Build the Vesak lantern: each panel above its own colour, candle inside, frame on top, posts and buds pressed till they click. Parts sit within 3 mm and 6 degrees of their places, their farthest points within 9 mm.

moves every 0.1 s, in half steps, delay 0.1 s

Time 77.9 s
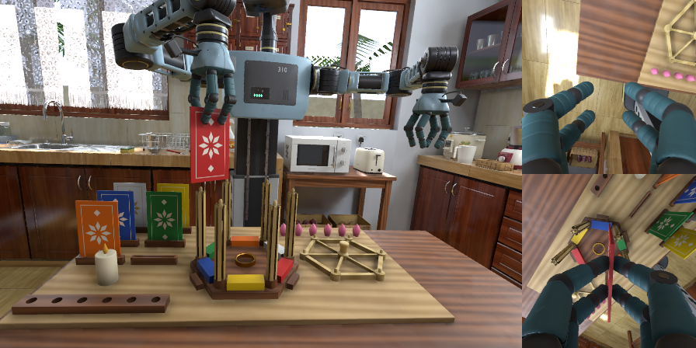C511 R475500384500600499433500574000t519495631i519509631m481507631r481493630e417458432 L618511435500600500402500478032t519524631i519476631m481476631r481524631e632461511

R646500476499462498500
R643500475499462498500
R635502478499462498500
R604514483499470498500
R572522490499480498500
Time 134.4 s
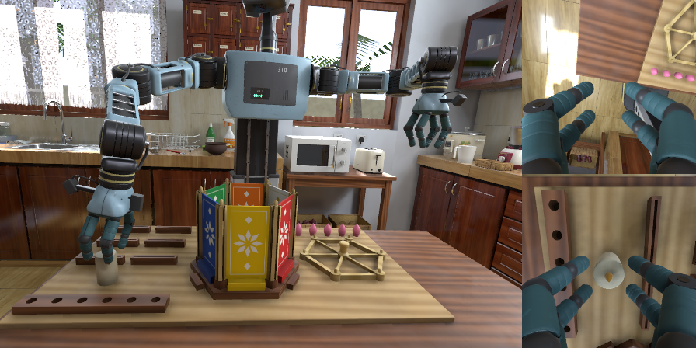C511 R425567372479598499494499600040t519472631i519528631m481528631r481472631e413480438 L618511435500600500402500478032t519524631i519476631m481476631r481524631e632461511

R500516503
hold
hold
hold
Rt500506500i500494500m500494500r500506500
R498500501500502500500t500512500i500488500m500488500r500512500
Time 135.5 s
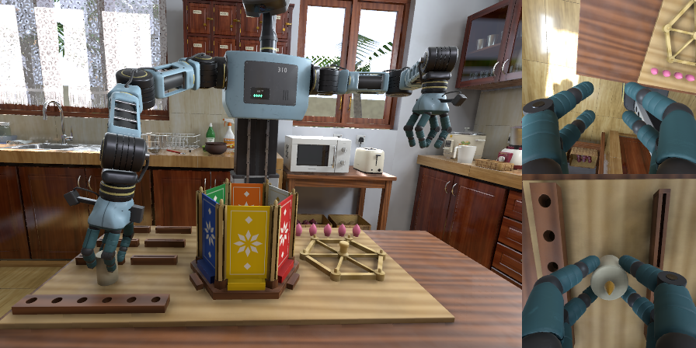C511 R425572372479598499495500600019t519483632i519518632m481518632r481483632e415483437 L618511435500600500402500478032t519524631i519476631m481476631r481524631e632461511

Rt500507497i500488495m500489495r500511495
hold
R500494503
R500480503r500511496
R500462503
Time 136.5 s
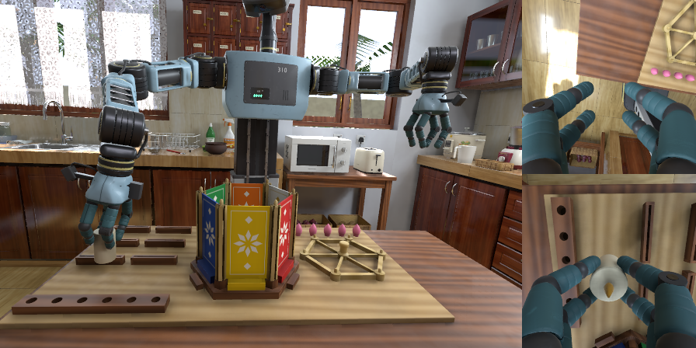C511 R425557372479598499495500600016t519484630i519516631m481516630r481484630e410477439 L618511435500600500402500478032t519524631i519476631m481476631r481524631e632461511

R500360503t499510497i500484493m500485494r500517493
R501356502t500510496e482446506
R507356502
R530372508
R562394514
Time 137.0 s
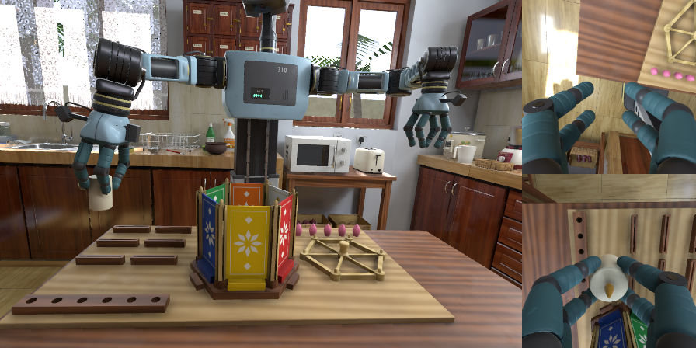C511 R425530372479598498495501600015t519485630i519516630m481516630r481484630e404467441 L618511435500600500402500478032t519524631i519476631m481476631r481524631e632461511

R595430522
R620462526
R636484530
R641494531
R641498534t499506498i500487495m500487495r500513495
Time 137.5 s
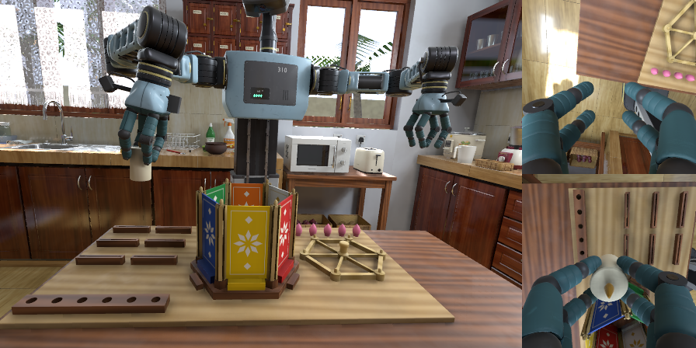C511 R446518376479598499495500600015t519485630i519516630m481516630r481484630e408463438 L618511435500600500402500478032t519524631i519476631m481476631r481524631e632461511

R640500532t499504499i500490496m500490496r500511496
R640500532
R640500532
R640500532
R635506533
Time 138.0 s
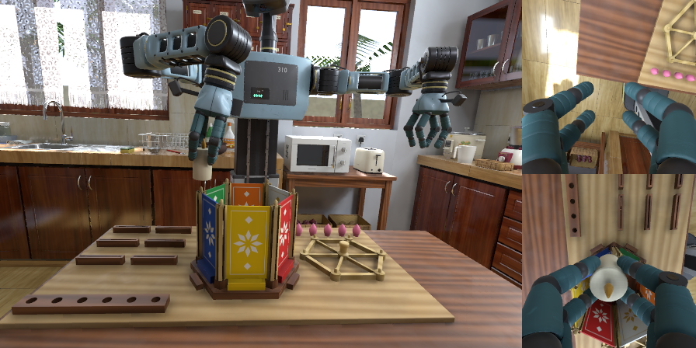C511 R472518382479598499495500600016t519484630i519516630m481516630r481484630e423465430 L618511435500600500402500478032t519524631i519476631m481476631r481524631e632461511

R616534527
R591566523e572522487
R553596516t499507497i501488495m501488495r501513494e552536494
R523614508t499508497i501486495m501486495r501515494
R504624505t500509496i501484493m501484493r501517492
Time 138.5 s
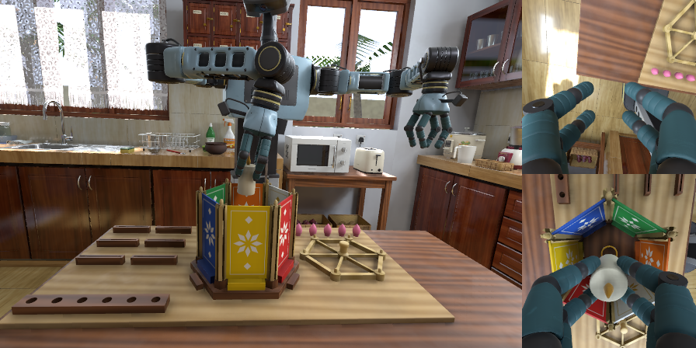C511 R495529387478598499495499600016t519484630i519516630m481516630r481484630e439468425 L618511435500600500402500478032t519524631i519476631m481476631r481524631e632461511

R497626502t500509497
R497624502
R497614502r501516493
R494596502
R494574502
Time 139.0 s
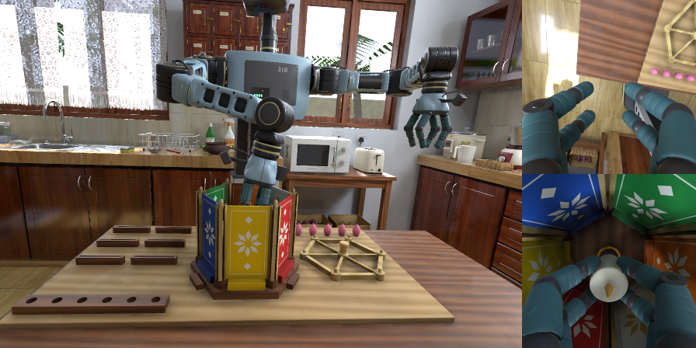C511 R496554387479598500495499600015t519484630i519516630m481515630r481484630e444479427 L618511435500600500402500478032t519524631i519476631m481476631r481524631e632461511

R494546502
hold
Rt499507498i501487495m501488495r501513495
Rt499505499i501490497m501491497r501511496
Ri501490497r501511496
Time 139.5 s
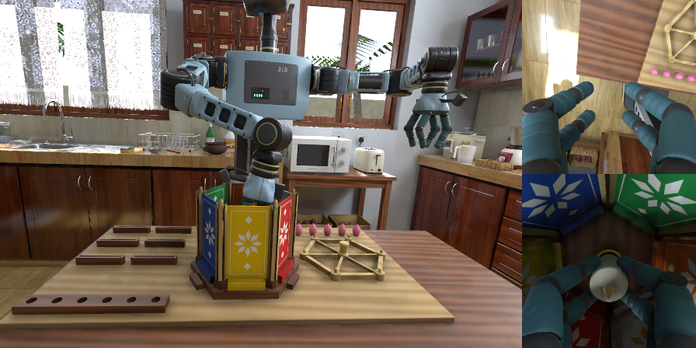C511 R495561387479598499495500600015t519484630i519516630m481516630r481484630e446483428 L618511435500600500402500478032t519524631i519476631m481476631r481524631e632461511

Rm501490496
Ri501490496m501490496r501511496
hold
R496498501
hold
hold
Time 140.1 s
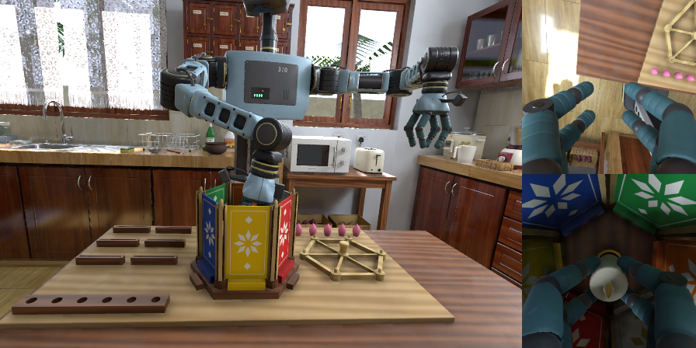C511 R495561387479598499495500600016t519484630i519516630m481516630r481484630e446483428 L618511435500600500402500478032t519524631i519476631m481476631r481524631e632461511

hold
R497504502499500498500
R495508504499500496500
R495514504
R495518504499500496500
R497520502
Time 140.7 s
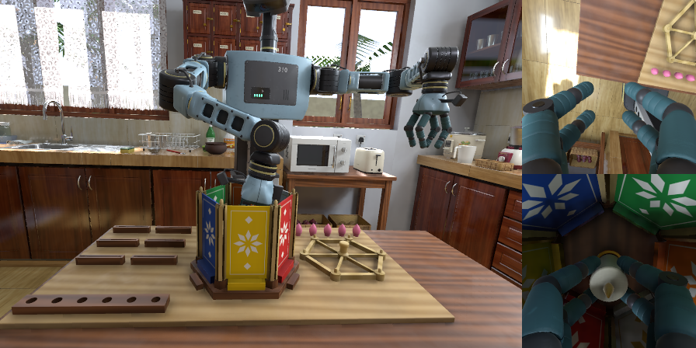C511 R495563387480598499495500600016t519484630i519516630m481516630r481484630e445483428 L618511435500600500402500478032t519524631i519476631m481476631r481524631e632461511

R498522501
R498520501
R498520501
R497514502
hold
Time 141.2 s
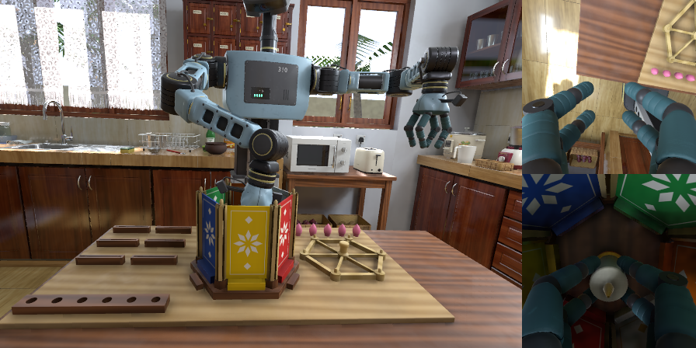C511 R495567387482598499495500600016t519484630i519516630m481516630r481484630e446485429 L618511435500600500402500478032t519524631i519476631m481476631r481524631e632461511

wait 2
Rt500503499i500495498m500495498r500506498
R497498502t500501500i500501500m500501500r500501500
Rt500498500i500502500m500502500r500498500
Rt500495500i500504500m500504500r500496500
Rt500488500i500510500m500511500r500489500
R498496501t499477500i500522500m500523500r500477500
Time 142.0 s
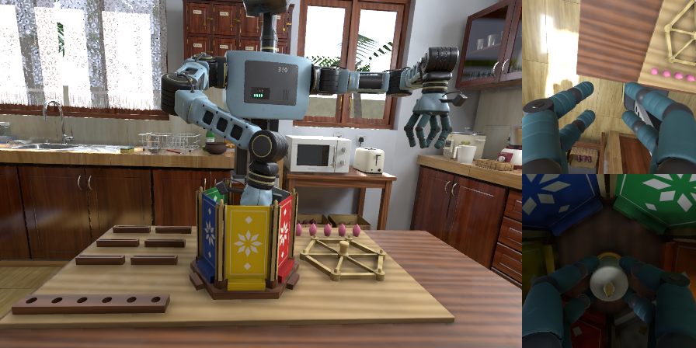C511 R495568387482598499495500600020t519483631i519518631m481518630r481482630e446486429 L618511435500600500402500478032t519524631i519476631m481476631r481524631e632461511

R498484501t500482500i500518500m500519500r500481500
R498468501t500490500i500512500m500512500r500488500
R498442501i500504500m500504500r500496500
R498418501
R498394501
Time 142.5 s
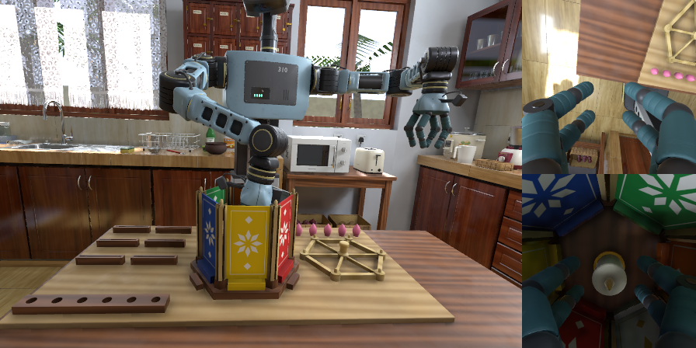C511 R495564387482598498495501600060t519462631i519538631m481538630r481462631e444484429 L618511435500600500402500478032t519524631i519476631m481476631r481524631e632461511

R497382502
R497374502
R497370502
R497370502
R492370506500502497500
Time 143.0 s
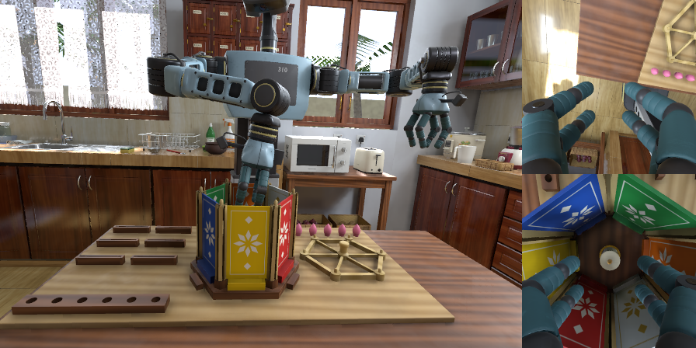C511 R494541387482598498495501600060t519462631i519538631m481538631r481462631e439474426 L618511435500600500402500478032t519524631i519476631m481476631r481524631e632461511

R472380513500510493500
R450390524498518484500
R429410532496528478500
R417426538497532472500
R409436542497536472500
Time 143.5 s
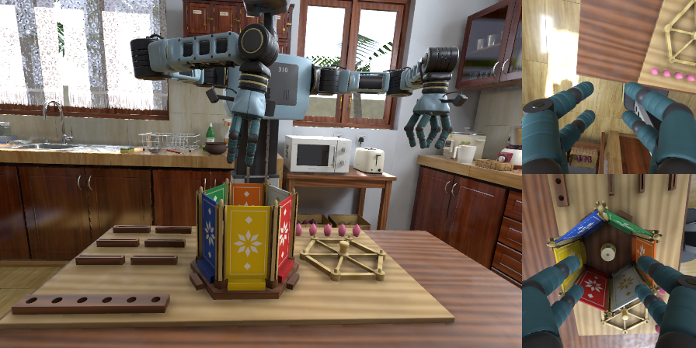C511 R490519389487599498501502600060t519462631i519538631m481538631r481462631e427466428 L618512435500600500402500478032t519524631i519476631m481476631r481524631e632461511

R407442543498536470500
R409444542499536471500
R413448541497534472500
R429456535498530477500
R446468527499522481500
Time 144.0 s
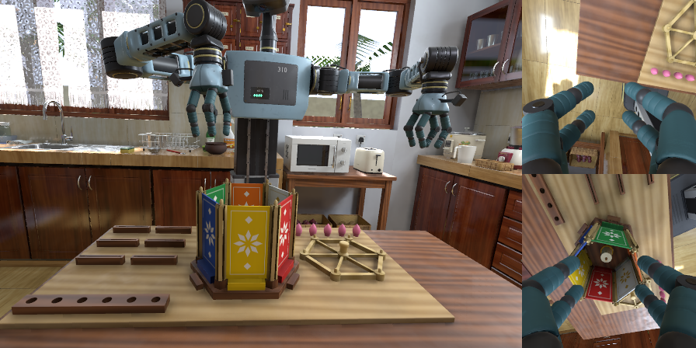C511 R472506397508600495527502596060t519462631i519538631m481538631r481462631e404463441 L618511435500600500402500478032t519524631i519476631m481476631r481524631e632461511

R466482518500514490500
hold
hold
hold
hold
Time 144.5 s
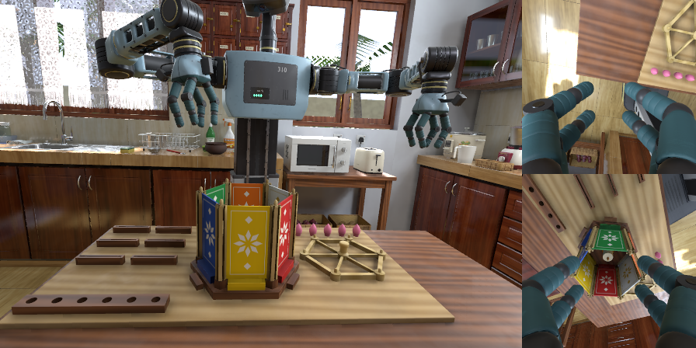C511 R465502400516599493537500593060t519462631i519538631m481538631r481462631e396462449 L618511435500600500402500478032t519524631i519476631m481476631r481524631e632461510

hold
hold
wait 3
B500499496
B499496485
B498493469
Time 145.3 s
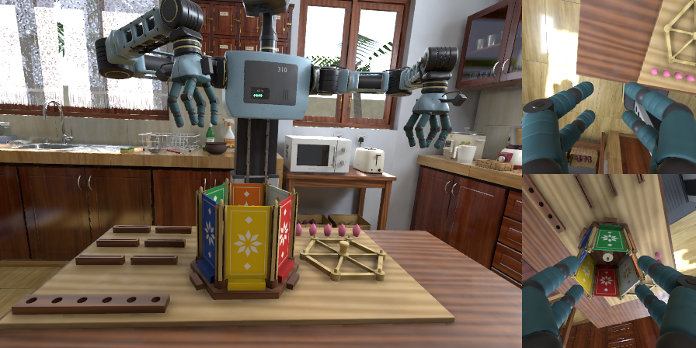C511 R464502401515599494537500593060t519462631i519538631m481538631r481462631e395462450 L618511435500600500402500478032t519524631i519476631m481476631r481524631e632461510

B497489454
R492500503 B497486442
B496484434
B496483430
B496483430
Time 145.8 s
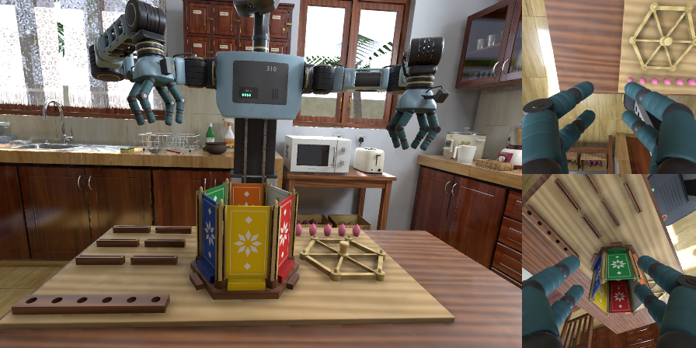C511 R437502410514599491553500585060t519462631i519538631m481538631r481462631e378462470 L594511416500600500400500496032t519524631i519476631m481476631r481524631e621461488

B496484435
B496486443
B497489455
B498493469
B499496485
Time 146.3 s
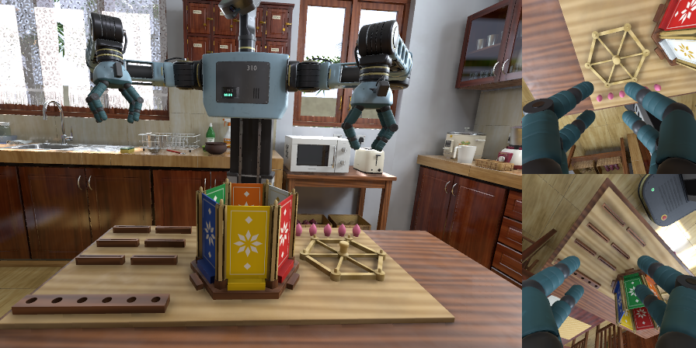C511 R406502427512599488570500572060t519462631i519538631m481538631r481462631e361462500 L561511400500600500401500517032t519524631i519476631m481476631r481524631e602461463

hold
hold
hold
hold
hold
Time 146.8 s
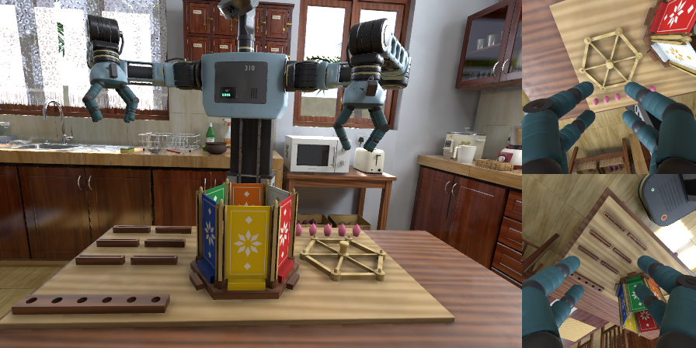C511 R402502431511599488573500569060t519462631i519538631m481538631r481462631e360462504 L555511398500600500402500521032t519524631i519476631m481476631r481524631e600461460

L499518506500504500500
L501542509500508500500
L505576514500514500500
L506602518500520500500
L506622522498522501500
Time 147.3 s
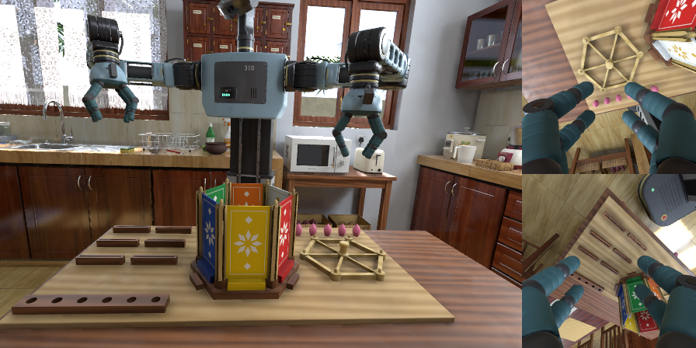C511 R402502431511599488573500569060t519462631i519538631m481538631r481462631e359462504 L555517399500600500403500524032t519524631i519476631m481476631r481524631e600462461

L505630524498522501500
L505630524498520501500
L505628524498518501500
L506628522500516500500
L506622522499514498500
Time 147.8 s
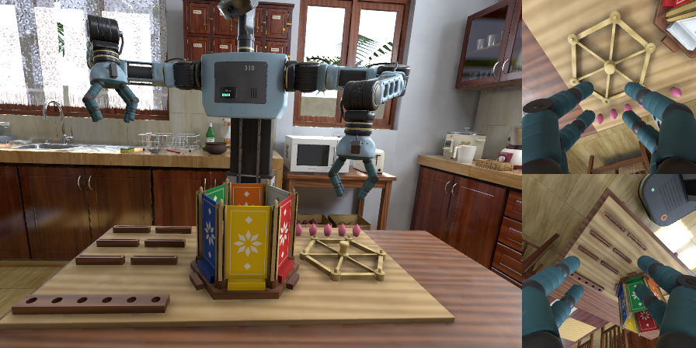C511 R402501431511599488573500569060t519462631i519538631m481538631r481462631e359462504 L556543403500600500408500538032t519524631i519476631m481476631r481524631e600467462

L504602519497512500500
L503578515498508501500
L503546510498506501500
L502522506
hold
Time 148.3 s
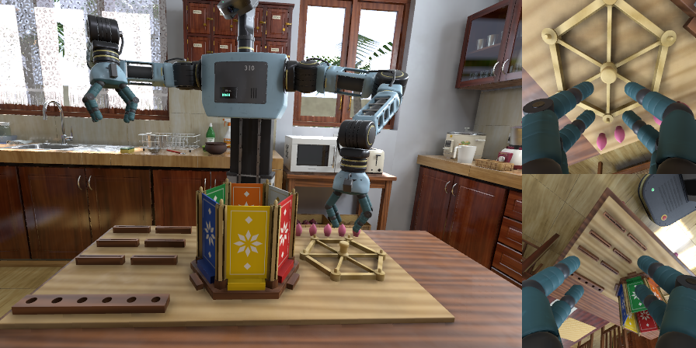C511 R402502431511599488573500569060t519462631i519538631m481538631r481462631e359462504 L557562406500600500411500545032t519524631i519476631m481476631r481524631e598472460

hold
hold
L500514500
L500532500500498500500e488504484
L500548500e483514480
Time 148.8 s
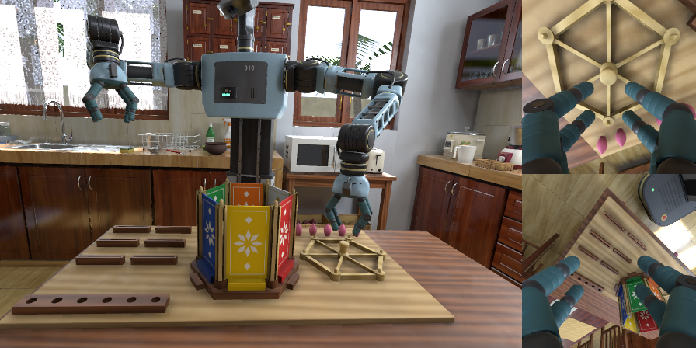C511 R402502431511599488573500569060t519462631i519538631m481538631r481462631e359462504 L557564406500600500411500546032t519524631i519476631m481476631r481524631e598472460

L500556500
L501554502
L501544502
L501528502
hold
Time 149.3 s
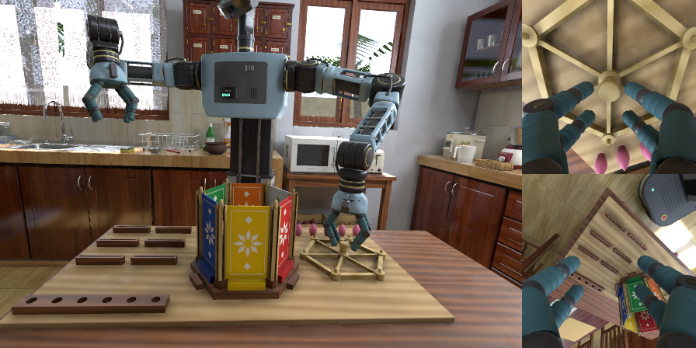C511 R402502431511599488573500569060t519462631i519538631m481538631r481462631e359462504 L557575405500600500411500545032t519524631i519476631m481476631r481524631e595476456

hold
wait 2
Lt500495500i500506500m500506500r500495500
L500500503
Lt500495500
Lt500495500i500506500m500506500r500495500
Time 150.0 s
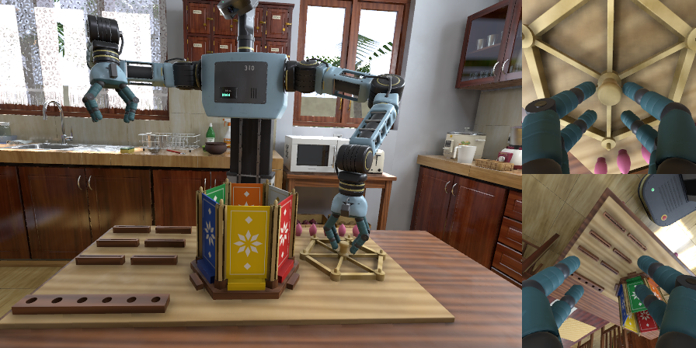C511 R402502431511599488573500569060t519462631i519538631m481538631r481462631e359462504 L557576405500600500411500545025t519521631i519479631m481479631r481521631e595477456

Lt500495500i500506500m500506500r500495500
Lt500495500
Lt500495500m500506500r500495500
Lt500500499i500500499
Lt500501499r500496500
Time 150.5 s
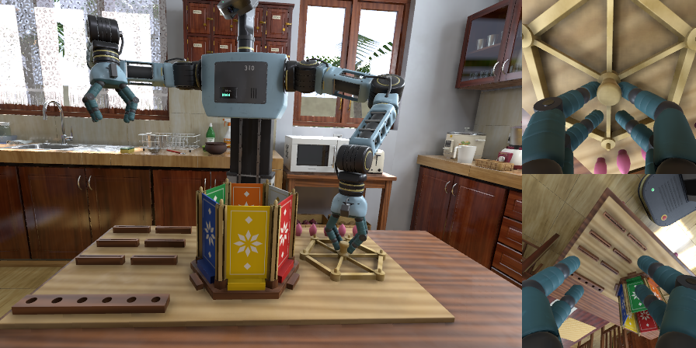C511 R402502431511599488573500569060t519462631i519538631m481538631r481462631e359462504 L557576406500600500411500545015t519515632i519484632m481487631r481515631e595477456

L501496502t500495498i500508497m500505498r500496498
L501484502t500488497i500517494m500513494r500488495
L500466503t500483494i500524489m500520489r500481490
L500440503t500483493i500526488m500519489r500482490
L498414501
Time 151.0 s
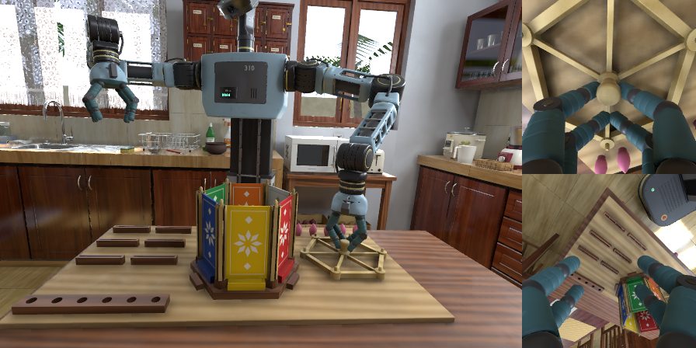C511 R402502431511599488573500569060t519462631i519538631m481538631r481462631e359462504 L557575406500600500411500545013t519514631i519485631m481495629r481508629e595476457

L500390503m500516491
L500374503
L500364503
L501360502
L500358503
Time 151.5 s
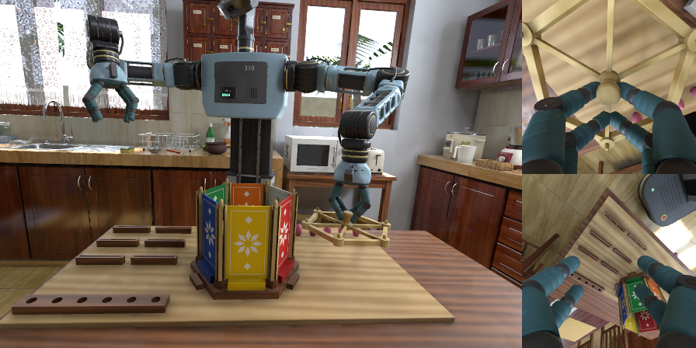C511 R402502431511599488573500569060t519462631i519538631m481538631r481462631e359462504 L557553406500600499411500545012t519513631i519486631m481496628r481507628e600469462

L496362501
L478374496
L455392493
L422428485e470490445
L395460478e454498427
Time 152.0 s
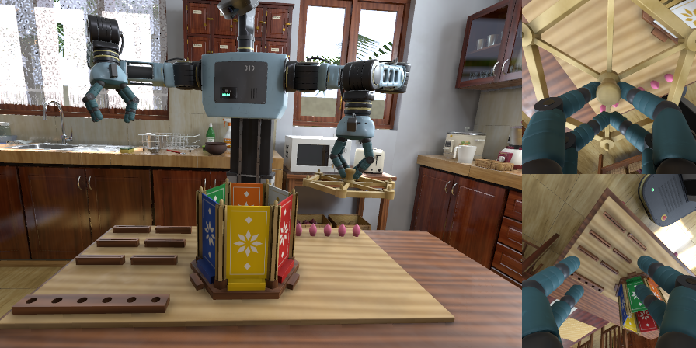C511 R402501431511599488573500569060t519462631i519538631m481538631r481462631e360462504 L555527405500600500411500545012t519513631i519486631m481496628r481507628e602464465

L377484473
L371494473
L370498474
L371498475498500501500
L368498475
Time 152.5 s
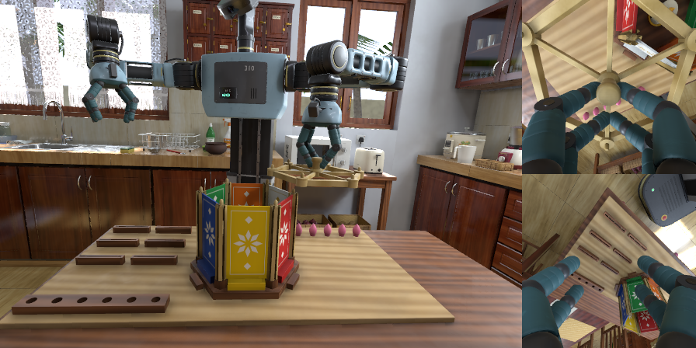C511 R402502431511599488573500569060t519462631i519538631m481538631r481462631e360462504 L532522399501600501411500545012t519513631i519486631m481496628r481507628e590464448

L368498475
L370498474
L375500475
L401510480
L431520486
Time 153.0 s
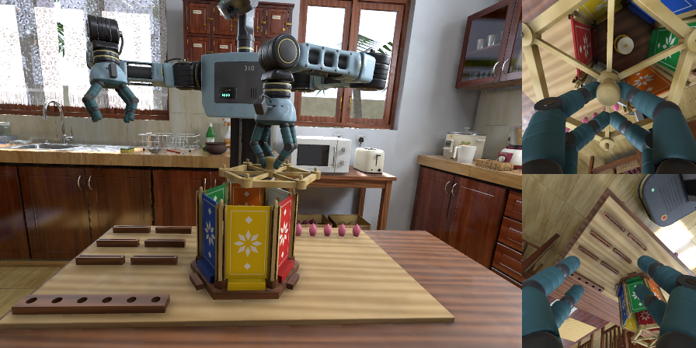C511 R402502431511599488573500569060t519462631i519538631m481538631r481462631e359462504 L505522393501600501411500545012t519513631i519486631m481496628r481507628e570466434

L464518494
L484512499
hold
hold
hold
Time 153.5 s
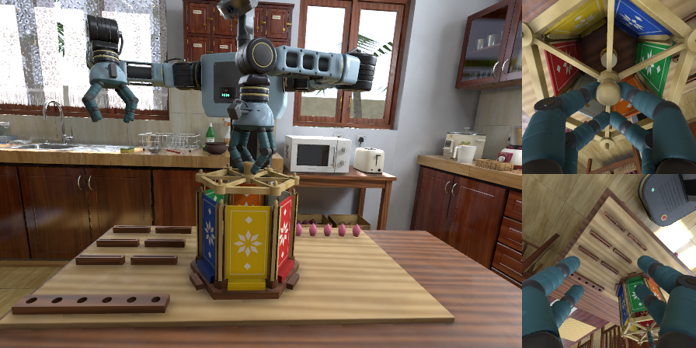C511 R401502431511599488573500569060t519462631i519538631m481538631r481462631e359462504 L496525391500600500411500545012t519513631i519486631m481496628r481507628e562468431

hold
hold
L504498502
L506498501
L506498501
hold
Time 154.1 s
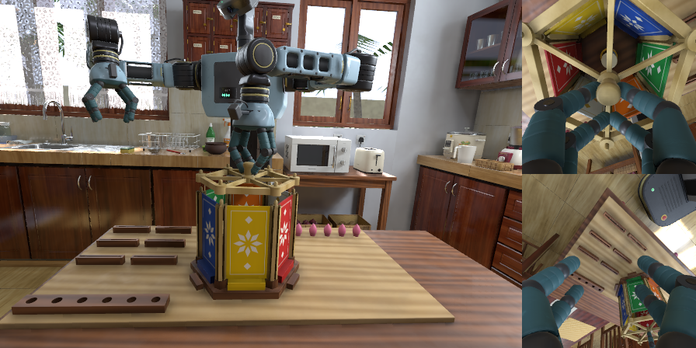C511 R401502431511599488573500569060t519462631i519538631m481538631r481462631e359462504 L496525391500600500411500545012t519513631i519486631m481496628r481507628e562468431

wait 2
L502504503500498500500
L501508504500496500500
L501512504
L500514503
L500516503
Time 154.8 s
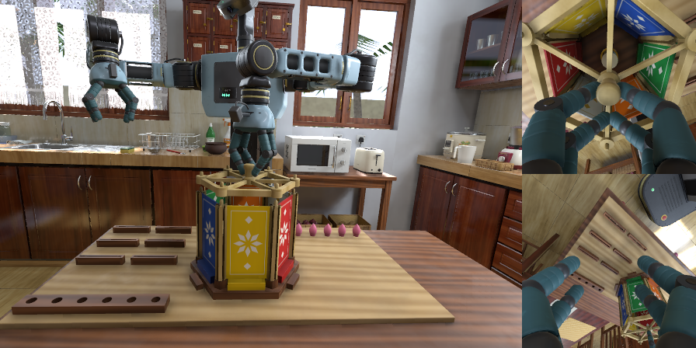C511 R401502431511599488573500569060t519462631i519538631m481538631r481462631e359462504 L496526391500600500410500544012t519513631i519486631m481496628r481507628e562468431

L501516502
L502518503
L502516503
L502512503
L501506502497500500500
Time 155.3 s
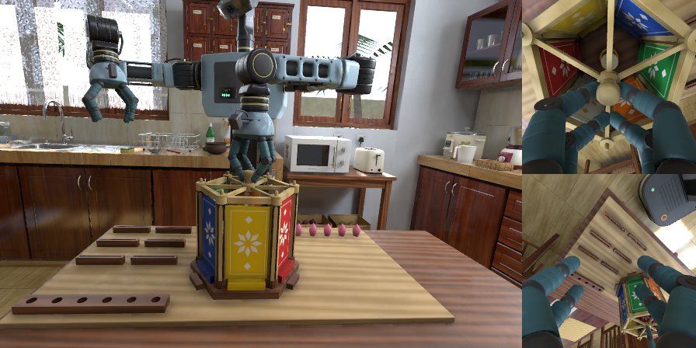C511 R401502431511599488573500569060t519462631i519538631m481538631r481462631e359462504 L496530391500600500410500544012t519513631i519486631m481496628r481507628e562470431

hold
hold
hold
L501500502
hold
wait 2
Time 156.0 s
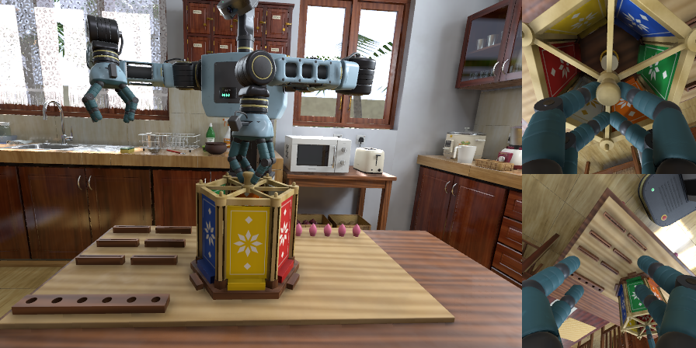C511 R401502431511599488573500569060t519462631i519538631m481538631r481462631e359462504 L496530391500600499410501544012t519514631i519485631m481496628r481507628e562470432

Lt500486494i500522489m500514492r500487493
Lt500494498i500510496m500506497r500494497
L504500502t500501500i500499500m500499500r500501500
Lt500503500i500497500m500496500r500504500
Lt500505500i500496500m500494500r500505500
Lt500511499i500490499m500485501r500513501
Lt500509500i500492500m500484502r500513502
Lt500505500i500495500m500487502r500511502
hold
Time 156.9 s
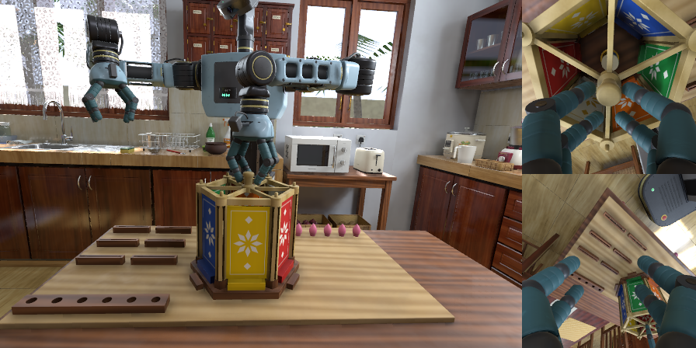C511 R401502431511599488573500569060t519462631i519538631m481538631r481462631e359462504 L496531391500600499410501544031t519524631i519477631m481483630r481518629e562470432

hold
Lr500502501
hold
Lm500499500
hold
L501498502
L501486502
L502470503
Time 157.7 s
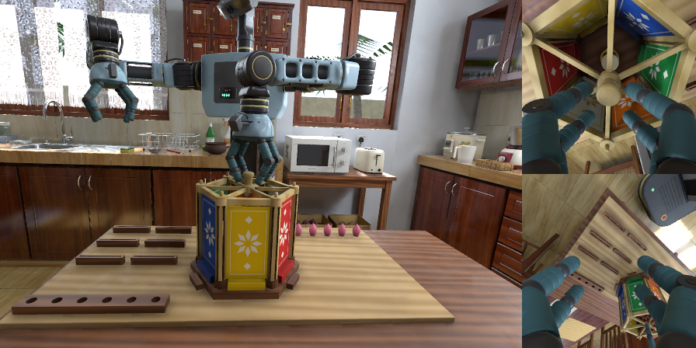C511 R401502431511599488573500569060t519462631i519538631m481538631r481462631e359462504 L496531391500600499410501544033t519524631i519476631m481476631r481524631e562470432

L512446506
L525428514
L558436529500504500500
L592460545498508501500
L618482557500510503500
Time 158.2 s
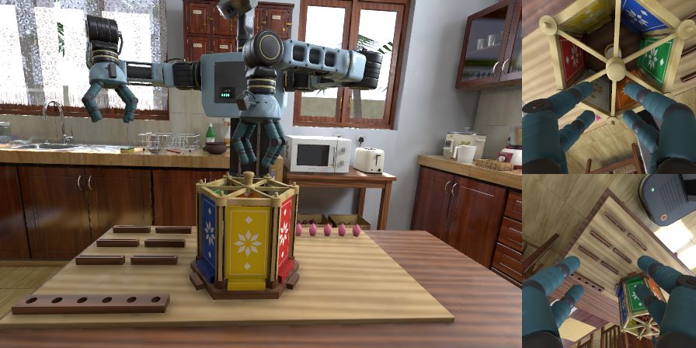C511 R401502431512599488573500569060t519462631i519538631m481538631r481462631e359462504 L501520394500600498410501544033t519524631i519476631m481476631r481524631e566466433

L633494564500510503500
L635498567500512503500
L635500567498512501500
L635500567498512501500
L635500567498512501500
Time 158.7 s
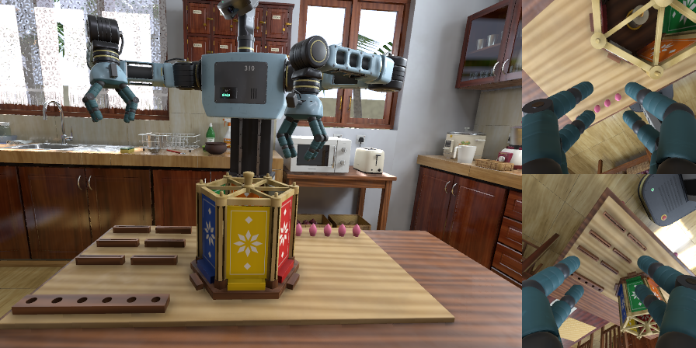C511 R402502431511599488573500569060t519462631i519538631m481538631r481462631e359462504 L524519405498600497414500550033t519524631i519476631m481476631r481524631e590465448

L635500567498512501500
L635502567498512501500
L631510568498510501500
L625524567498510501500
L608554563
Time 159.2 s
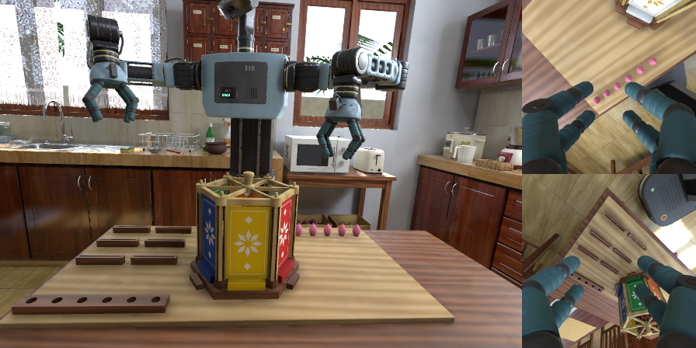C511 R402501431511599488573500569060t519462631i519538631m481538631r481462631e359462504 L554519419496600494418500558033t519524631i519476631m481476631r481524631e607461475

L587586555e515490588
L566612551
L553624546
L547630545
L545632544
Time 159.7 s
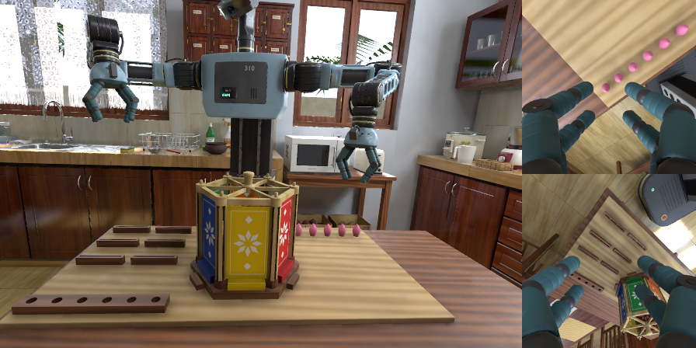C511 R402501431511599488573500569060t519462631i519538631m481538631r481462631e360462504 L568536428495600494420500560033t519524631i519475631m481476631r481524631e610458493

L543632545
L542632544
L539626541
L533618535
L524598527
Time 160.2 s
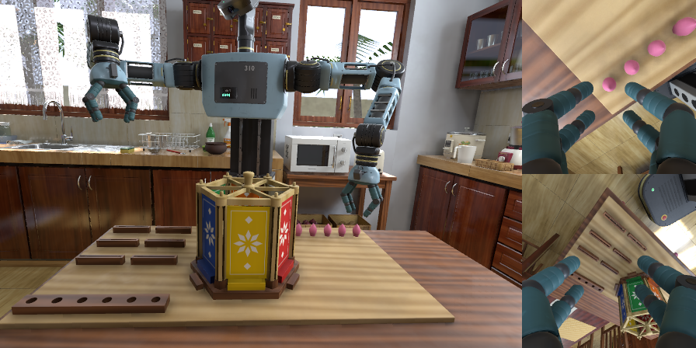C511 R402501431511599488573500569060t519462631i519538631m481538631r481462631e360462504 L577563436495600495420499560033t519524631i519475631m481476631r481524631e610459490

L512576516
L506548508
L501524504
hold
hold
